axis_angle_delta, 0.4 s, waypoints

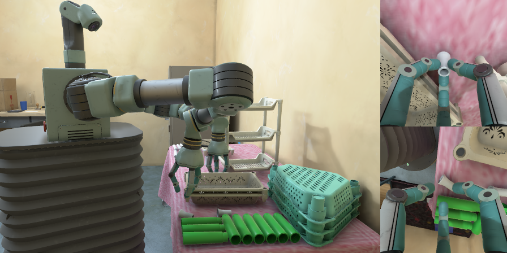R 327 -200 94, -12 6 -99, 73 -67 -13, 34, tips 0 -25 147, 22 12 146, -22 12 146. L 569 -10 54, -1 0 -100, 42 91 0, 15, tips 0 16 146, 13 -7 146, -14 -8 146. Base. Camera -30 -961 459, 43 88 -17, 90 -44 1

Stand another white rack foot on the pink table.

right position: -0.5 -0.6 -2.3; rotation: -0.46 0.37 -0.81 6.8; gripper: 3.3; thumb: 0.0 0.0 0.0; index: -0.1 -0.1 0.0; middle: 0.0 0.0 0.0
left position: 0.0 0.0 -0.2; rotation: -0.13 -0.85 0.52 0.1; gripper: 0.0; thumb: 0.0 -0.8 -0.3; index: -1.0 0.5 -0.5; middle: 1.1 0.7 -0.6
base: 0.0 0.0 0.0
